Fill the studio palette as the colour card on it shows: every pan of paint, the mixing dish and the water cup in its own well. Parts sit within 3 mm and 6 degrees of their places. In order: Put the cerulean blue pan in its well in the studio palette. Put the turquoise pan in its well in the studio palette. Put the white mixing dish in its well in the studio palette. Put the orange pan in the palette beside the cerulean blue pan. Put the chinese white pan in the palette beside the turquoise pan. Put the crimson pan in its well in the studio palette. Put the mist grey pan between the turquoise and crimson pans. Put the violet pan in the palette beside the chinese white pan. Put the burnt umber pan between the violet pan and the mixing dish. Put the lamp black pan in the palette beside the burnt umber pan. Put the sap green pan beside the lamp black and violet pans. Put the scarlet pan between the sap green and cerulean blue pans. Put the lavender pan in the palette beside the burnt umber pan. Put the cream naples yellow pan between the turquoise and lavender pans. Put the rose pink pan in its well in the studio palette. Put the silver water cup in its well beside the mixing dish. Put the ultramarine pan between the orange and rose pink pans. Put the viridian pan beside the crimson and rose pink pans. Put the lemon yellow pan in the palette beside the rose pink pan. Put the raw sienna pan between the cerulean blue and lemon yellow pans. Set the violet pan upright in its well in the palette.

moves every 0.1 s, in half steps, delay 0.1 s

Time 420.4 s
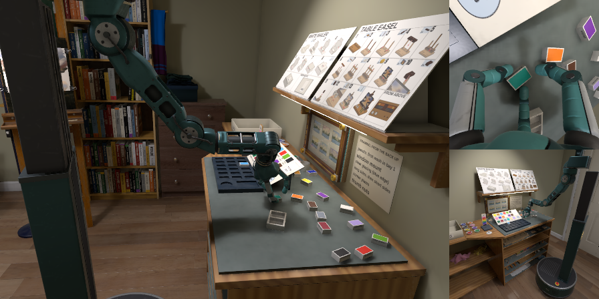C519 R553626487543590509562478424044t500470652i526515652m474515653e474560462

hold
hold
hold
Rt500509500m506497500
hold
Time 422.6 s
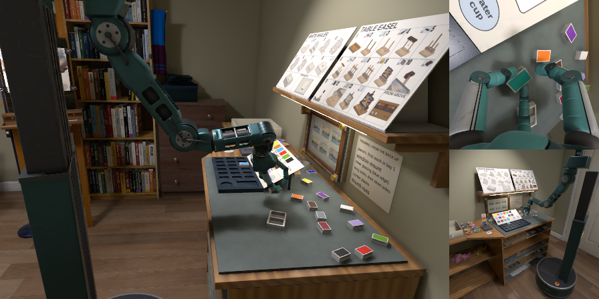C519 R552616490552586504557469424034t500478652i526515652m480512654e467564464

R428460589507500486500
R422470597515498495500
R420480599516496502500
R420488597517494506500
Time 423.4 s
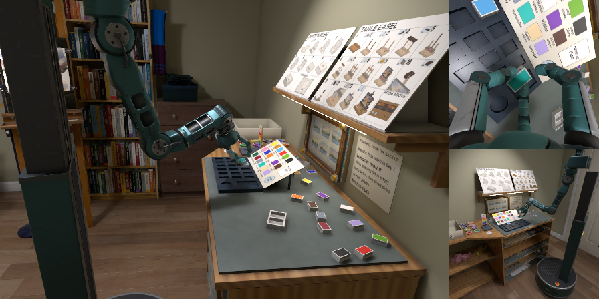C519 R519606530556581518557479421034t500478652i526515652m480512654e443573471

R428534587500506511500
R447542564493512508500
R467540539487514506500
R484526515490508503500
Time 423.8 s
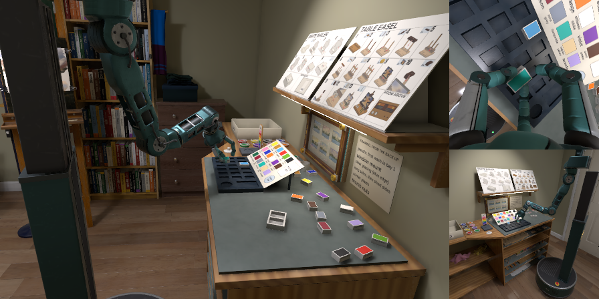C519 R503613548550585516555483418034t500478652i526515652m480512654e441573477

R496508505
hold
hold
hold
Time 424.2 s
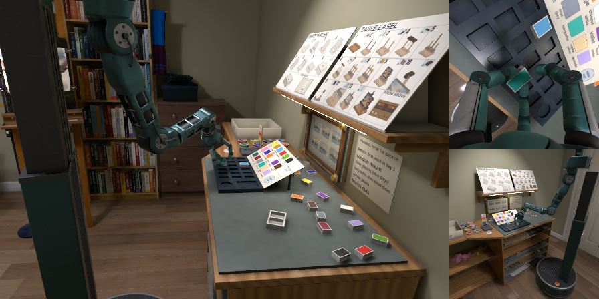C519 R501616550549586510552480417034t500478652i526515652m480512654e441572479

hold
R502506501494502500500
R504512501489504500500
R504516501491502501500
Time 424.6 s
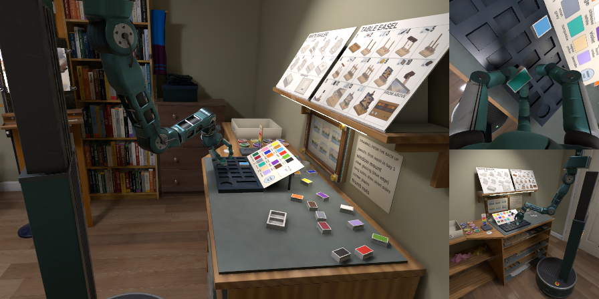C519 R502617550549587509552479417034t500478652i526515652m480512654e441572480

R502518501
R500518500
R498516499
R498510499
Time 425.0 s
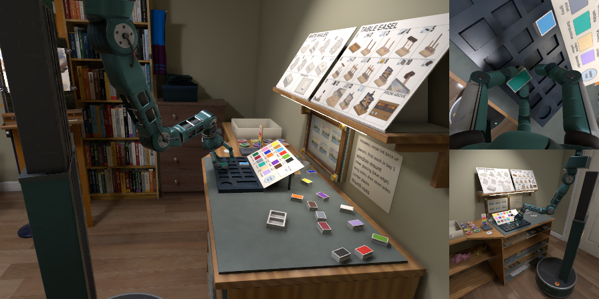C519 R502621550549587505551476417034t500478652i526515652m480512654e442571481

R500506500
R500504500497500501500
R501504498494500504500
R502502501491500507500
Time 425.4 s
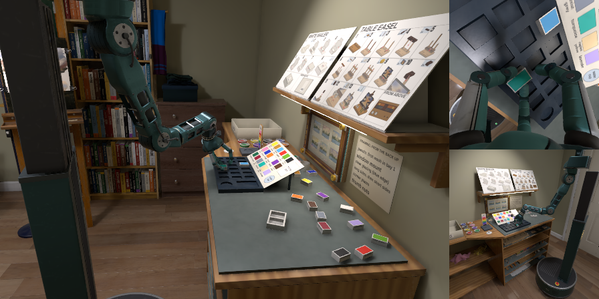C519 R502622550549587504551476418034t500478652i526515652m480512654e442571482

R503502503488500509500
R501500503492500505500
R500500500497500503500
hold
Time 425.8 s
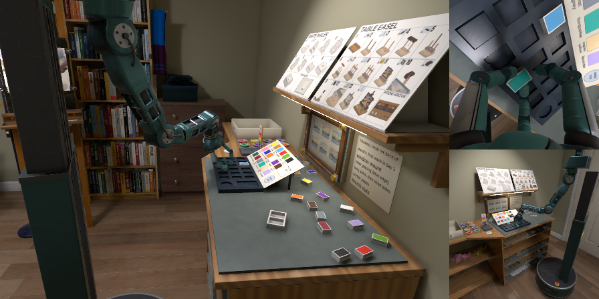C519 R502623551544590498552473419034t500478652i526515652m479512654e445569485

hold
Rt500495500m498501500
Rt500492500m496502500
Rt500492499m495503500
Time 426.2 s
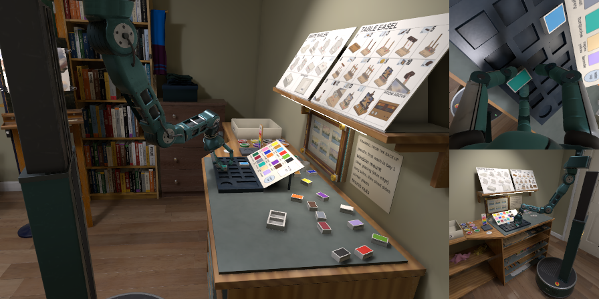C519 R502623551544590498552473419035t500477652i526515652m479512654e445569486

hold
Rt500501500m500500499
Rt500503501
hold
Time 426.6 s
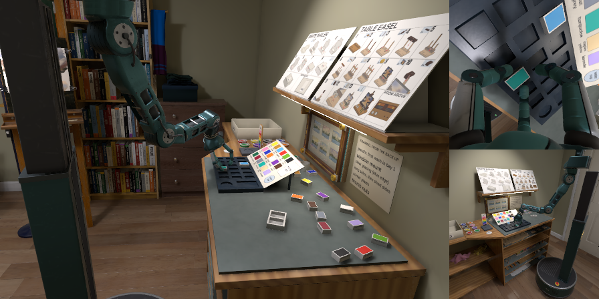C519 R502623550544590498552473419043t500470651i526515652m475514654e445569486

hold
hold
hold
R501482498t500493500i503502500m494503499
R502464494504502499500t500488500i508505500m489506499
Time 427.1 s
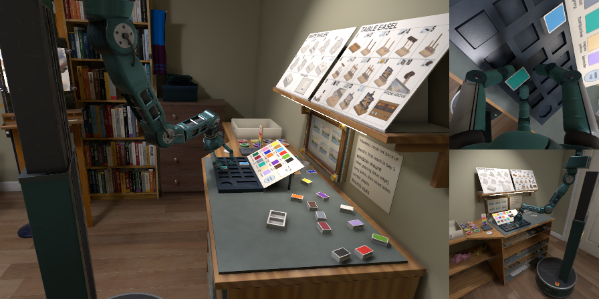C519 R502623550544590498552473419040t500473652i526515652m476514653e445569486

R507450479517512500500t500483501i513507500m485509500
R515446459527522501500t500486500i512507500m487508500
R526446429525532503500
R534450406516540502500
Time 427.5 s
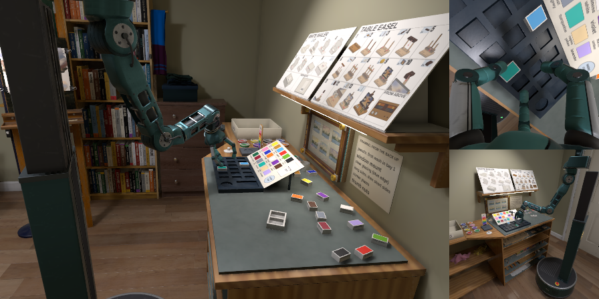C519 R504613546544590505546482413069t500457653i537521653m463521653e443571480

R538460395508544501500t500499500
R539472391500548500500
R537482390496548501500
R537486390494548500500
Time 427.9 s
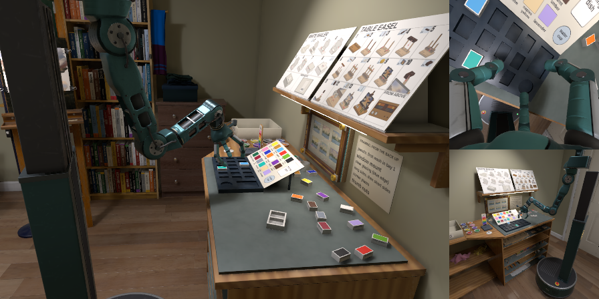C519 R512604524543590498515490402077t500453652i540523652m459523652e440574470

R538490388492550499500
R539492386490550498500
R539496386490550498500
R538500388491552497500
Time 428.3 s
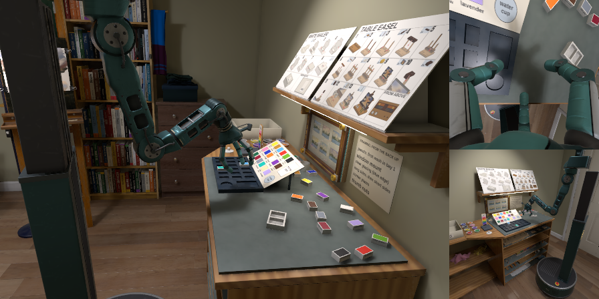C519 R520602499539590479479486403077t500453652i540523652m459524652e440575466

R538504388492554497500
R536508388494556498500
R536514388498558499500
R536520390504560499500
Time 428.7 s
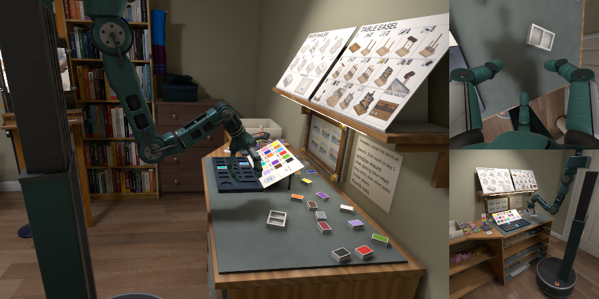C519 R527603474527588461443482420077t500453652i540523652m459524652e443574464

R533528401510562502500
R528538417518562504500
R522540440524558504500
R515538459526550505500
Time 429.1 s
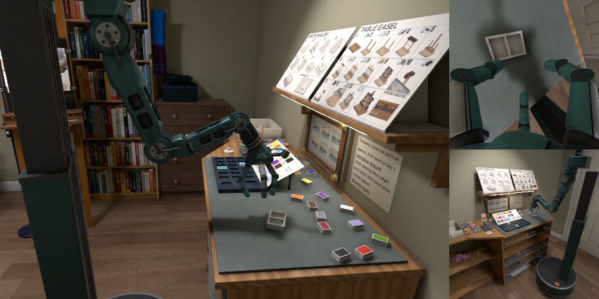C519 R533609452506592460413485453077t500453652i540523652m459524652e451572460

R510528478522536504500
R504518489516522504500
R501508496508510501500
hold
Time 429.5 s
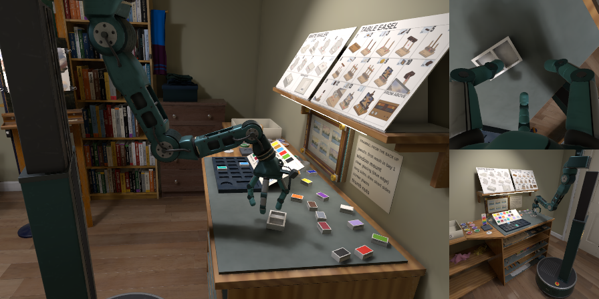C519 R535615446493597476403488478077t500453652i540523652m459524652e457570457

R499500502
hold
R504500499
R526496499498498499500
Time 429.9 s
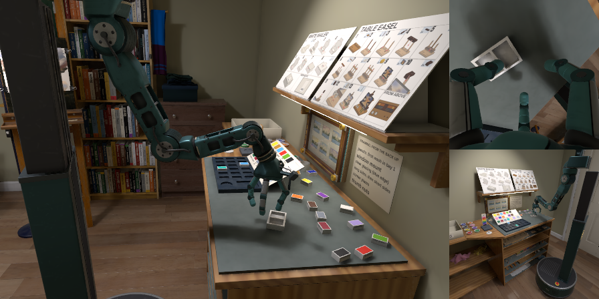C519 R535616446493597477403488479077t500453652i540523652m459524652e457570456

R547492498497498497500
R550498497
R537506496501500503500
R520506499
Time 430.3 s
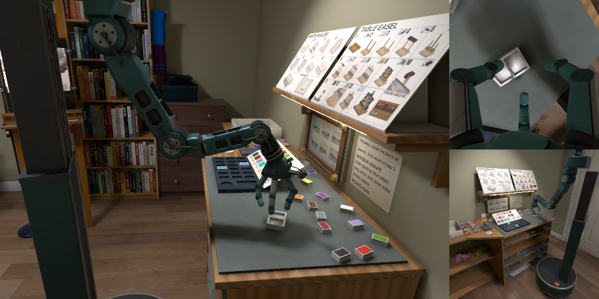C519 R543615446494597476403489478077t500453652i540523652m459524652e464566456

hold
hold
hold
R500512500
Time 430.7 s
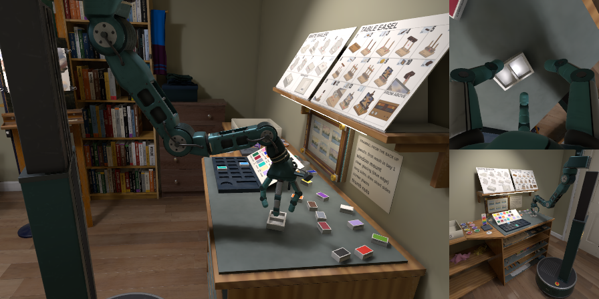C519 R546616446493597476403488478077t500453652i540523652m459524652e467565456

R500526500
R500532500
R498530499500502500500
R498528499
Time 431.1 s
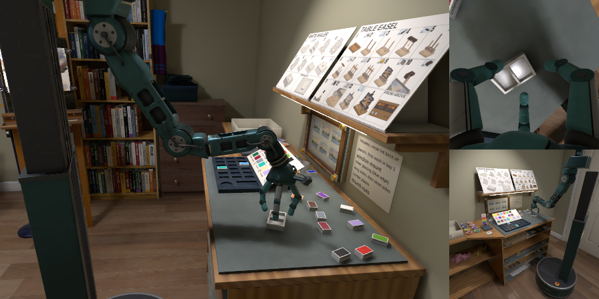C519 R546620446493597476403488478077t500453652i540523652m459524652e467565456

R500524500
R500520500
R500514500
hold
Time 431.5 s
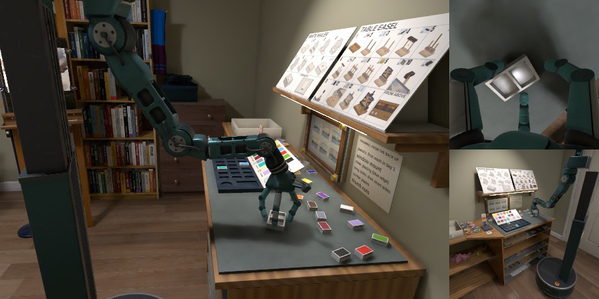C519 R545626446493597477403488479077t500453652i540523652m459524652e467565456

hold
R500500500
hold
Rt500510500m508496500
hold
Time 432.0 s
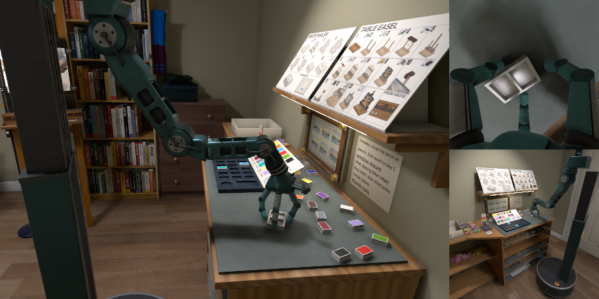C519 R545627446493597477403488479077t500453652i540523652m459523652e467565456

Rm508496500
Rt500506500m505497500
Rt500507500m508496500
Rt500509499m508495499
Rt500510498m509495498
Rt500511497m511494497
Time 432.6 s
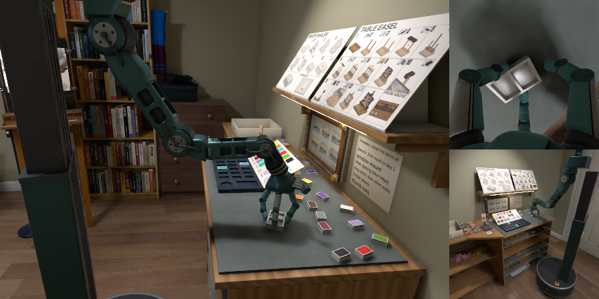C519 R545626446493597477403488479067t500462653i540523652m465520653e467565456

Rt500511496
hold
hold
hold
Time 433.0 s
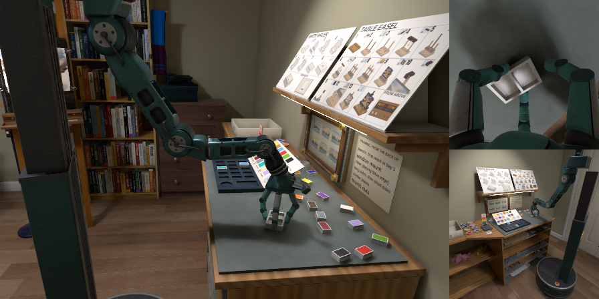C519 R545627445493597477403488479066t500464652i540523652m464521653e467565456

R500482500
R500464500500496500500
R498460506494484500500
R495462515487470500500
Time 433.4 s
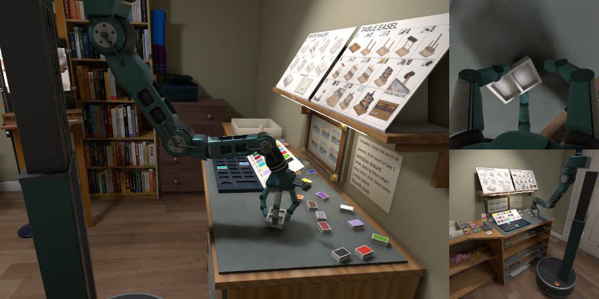C519 R546623445493597476403488478067t500464652i540523652m464521653e466565456

R493462531484452503500
R492462546483440505500
R488466564490434505500
R484470575495432507500
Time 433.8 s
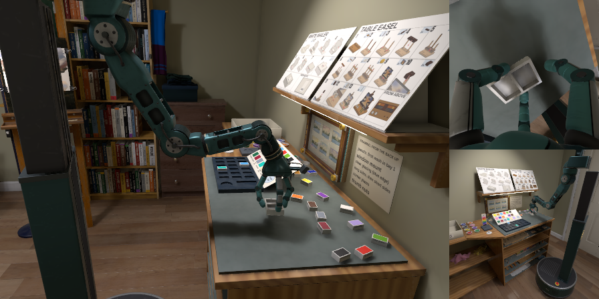C519 R544615451502594465416482449067t500464652i540523652m464521653e463567459

R483474583502432507500
R480480591506432506500
R478486596511432506500
R479490601511432506500
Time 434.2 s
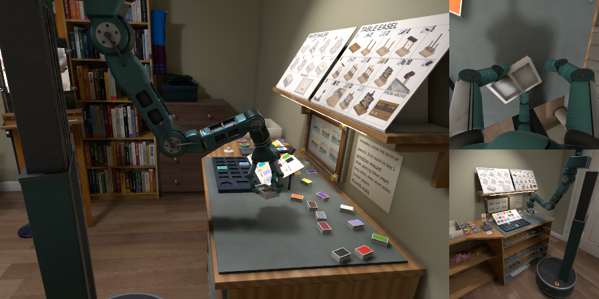C519 R541609469515594469453480414067t500464652i540523652m464521653e460568463

R479494601511432504500
R480498601512432502500
R479504599510434502500
R478512596508434501500
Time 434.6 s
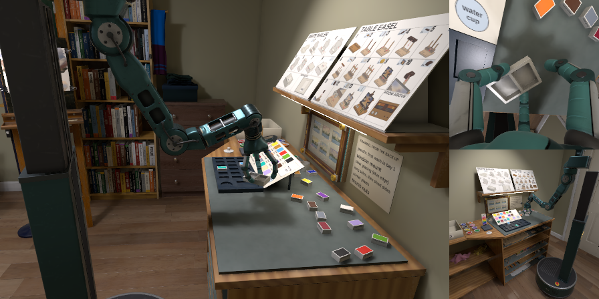C519 R536608492525596487502486401067t500464652i540523652m464521653e461567466

R479522588500434500500
R481530576494440500500
R487530553489454500500
R494526530487470500500
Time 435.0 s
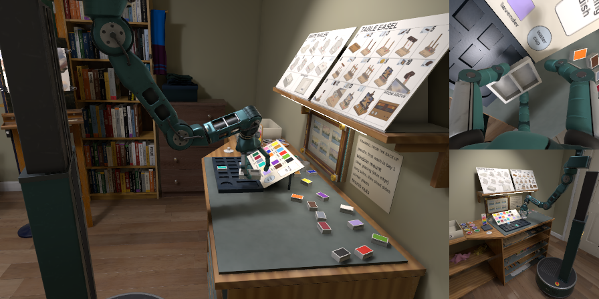C519 R532612511528596500548486413067t500464652i540523652m464521653e464565473

R498514510492484499500
hold
R499498497
hold
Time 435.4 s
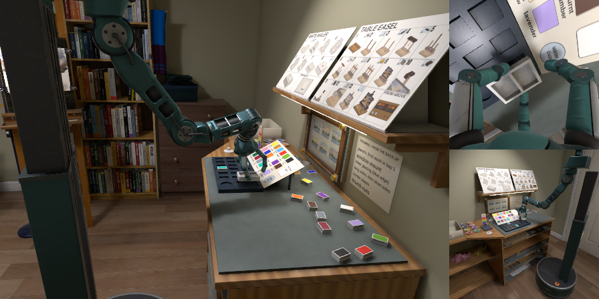C519 R531616515528596498560481423067t500464652i540523652m464521653e466563476

hold
R501504498510500497500
R499510496517498493500
R498514495515498495500
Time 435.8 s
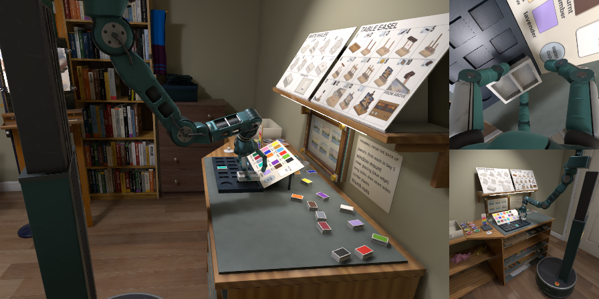C519 R531616515529596501560482422067t500464652i540523652m464521653e465564475

R499516497
R500518500
R502516501
R502510501
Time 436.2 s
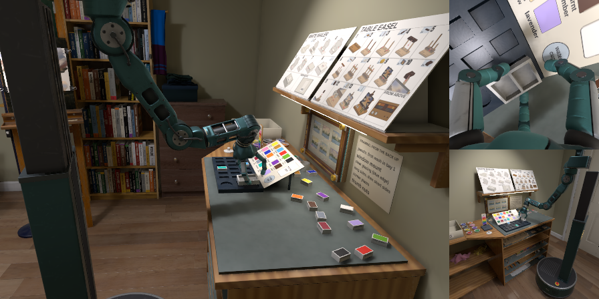C519 R531620515531595507560486422067t500464652i540523652m464521653e462566473

R500506500
R498504499497500501500
R497504497495500502500
R500502500492500504500
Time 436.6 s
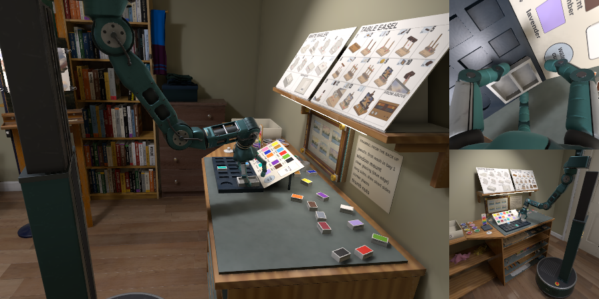C519 R531622515531595506560486422067t500464652i540523652m464521653e463565473

R501504503492500505500
R499502502
R500500500497500501500
hold
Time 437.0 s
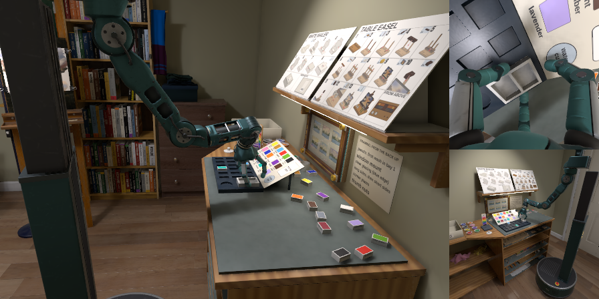C519 R531623515528596502561484422067t500464652i540523652m464521653e465564475

R500498500
Rt500493500m499501499
Rt500488500m498501498
Rt500488500m497502498
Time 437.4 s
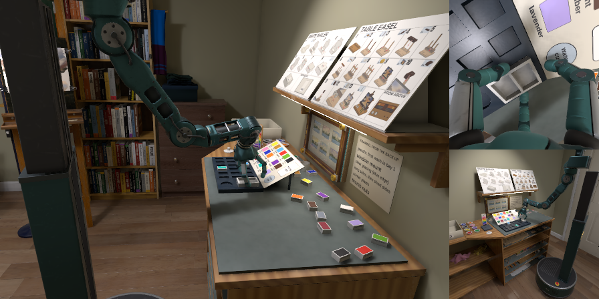C519 R531623515528596501561483422067t500463652i540523652m464521653e465564475

Rm498501498
Rt500501500m499500500
Rt500505500m501499501
hold
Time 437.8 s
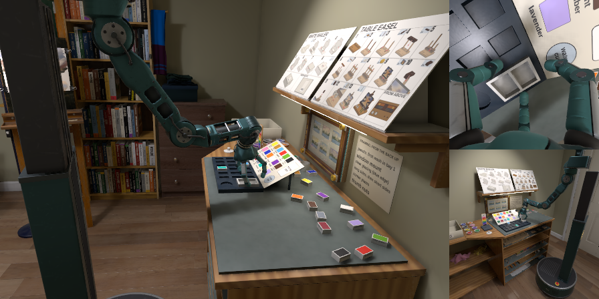C519 R531623515528596501561483422076t500453652i540523652m461522651e465564475

hold
Rt500502500
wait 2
R500484500501498498500
R497466501500494494500
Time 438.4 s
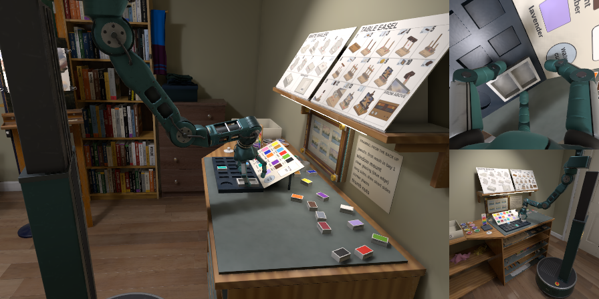C519 R531622515528596501561483423072t500458652i540523652m463522652e465564475

R493460502497482484500
R490462505492470474500
R482460508491458465500
R476456515491448461500
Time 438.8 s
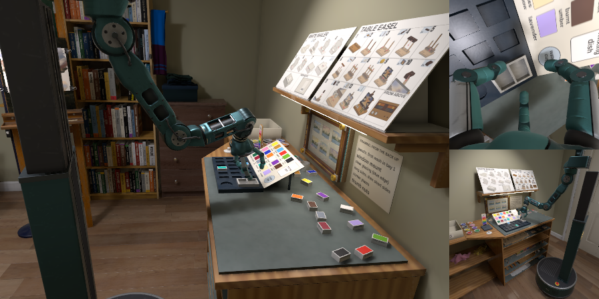C519 R530614516542591504570471434072t500458652i540523652m463522652e460566474

R468454518489444460500
R462454522489444460500
R456458527488444462500
R451460529488442464500
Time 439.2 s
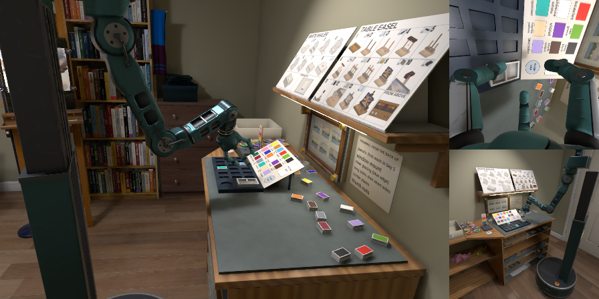C519 R523603520562576520577445469072t500458652i540523652m463522652e449572472

R446462532488440464500
R443464535489440466500
R438466535487442466500
R436468536487442466500
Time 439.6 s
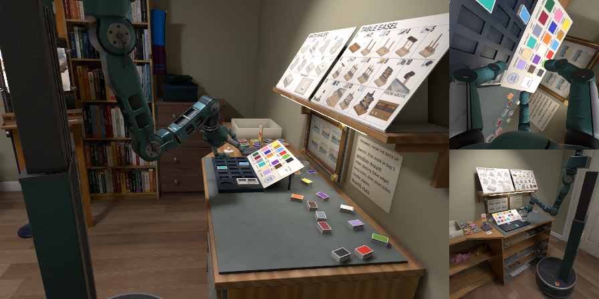C519 R511595528566561543565424508072t500458652i540523652m463522652e439575469

R433468538484440467500
R431470539484440467500
R430472541484440467500
R428472540484440469500
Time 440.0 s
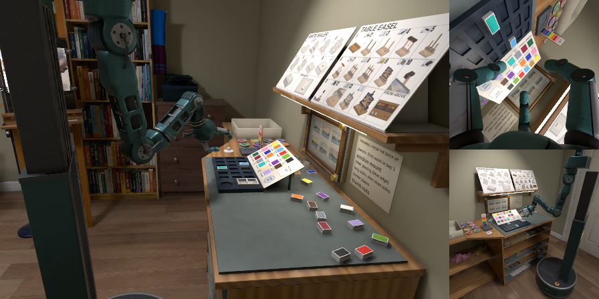C519 R496588537556551565533414540072t500458652i540523652m463522652e431576466

R426474539482440468500
R424474539482440468500
R423474538484440469500
R423476538484440467500
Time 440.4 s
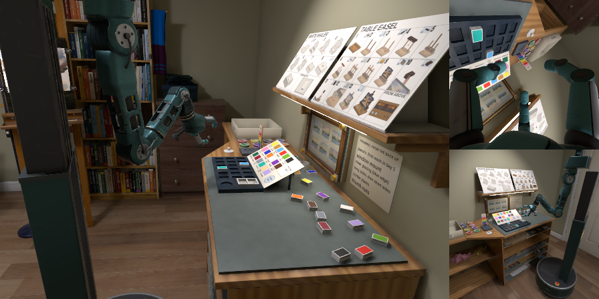C519 R479582546536550579489418557072t500458652i540523652m463522652e428577465

R423478538484440467500
R421476537486438469500
R421476537486438469500
R421478537488438468500
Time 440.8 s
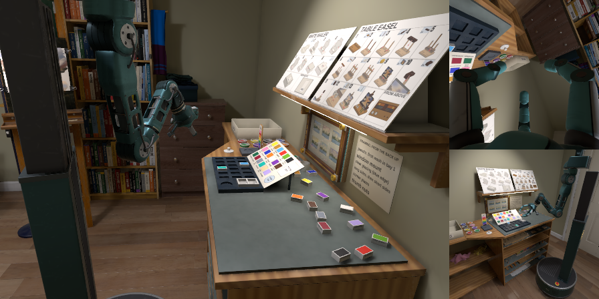C519 R461577554510554584446433550072t500458652i540523652m463522652e427576468

R421478535491438467500
R422480534491440467500
R425480532492442469500
R432482529493446472500
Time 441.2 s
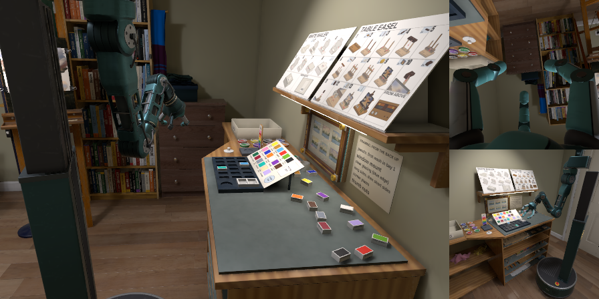C519 R443572562487561578414454522072t500458652i540523652m463522652e426576474

R448486521495456479500
R465490515498470487500
R483494507500484494500
hold
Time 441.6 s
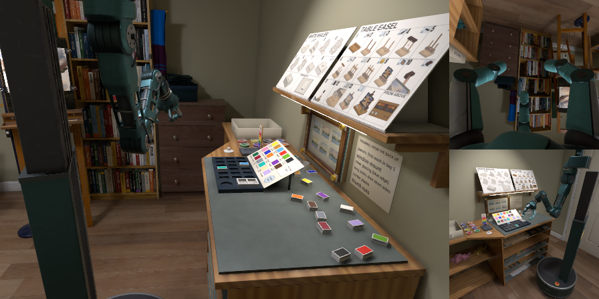C519 R433570566475566571406467497072t500458652i540523652m463522652e425574480

hold
hold
B500500499
B500500490
B500500473
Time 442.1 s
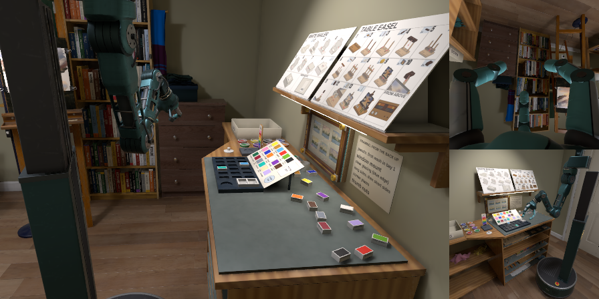C519 R433569566474566571406467497072t500458652i540523652m463522652e425574480

B500500455
R503500499 B500500443
B500500438
R502500499 B500500441
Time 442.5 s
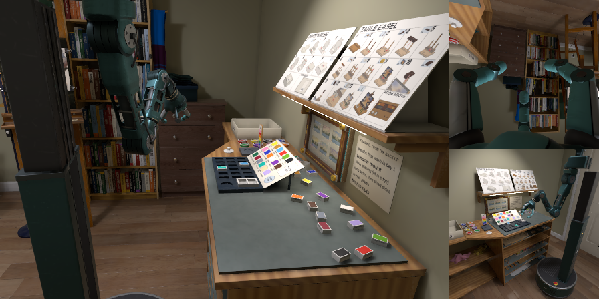C519 R446569562483566573406467508072t500458652i540523652m463522652e429574477

B500500452
B500500469
R498500502 B501500487
R496500502 B510500499
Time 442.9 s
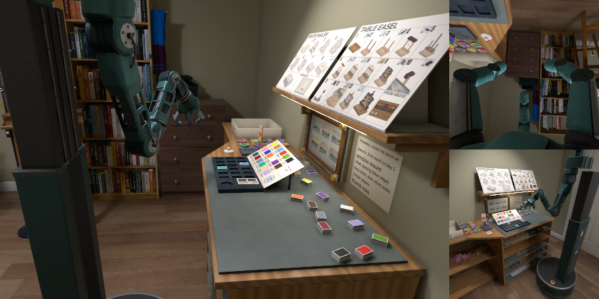C519 R463569554494566575408467521072t500458652i540523652m463522652e433574473

R498500502 B525500502
B539500502
B546500501
B543500501
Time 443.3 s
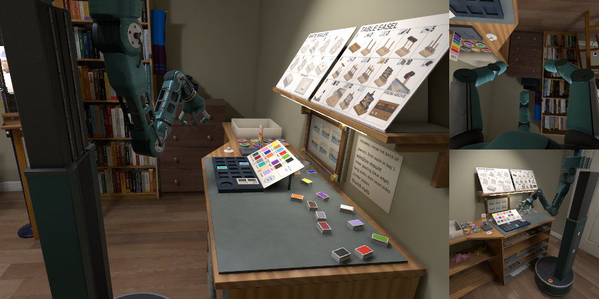C519 R470569555495566575408468522072t500458652i540523652m463522652e442574474

B532500500
B515500500
hold
hold
